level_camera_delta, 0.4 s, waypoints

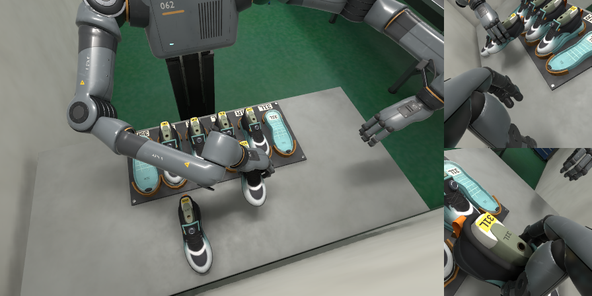R 100 651 288, 1 100 -5, 97 0 26, 48, tips 16 13 124, 26 77 125, 6 79 125, -15 79 121. L 475 560 378, 12 99 5, 93 -13 34, 59, tips 17 -8 124, 27 -84 125, 6 -84 125, -16 -85 121. Base. Camera 796, 1 87 49, 100 -1 0

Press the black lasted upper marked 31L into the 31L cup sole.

R550470580497501499486t503537490i498480495m500485497r500494499 L500500501t500500500i500500500m500500500r499499500 B500500500
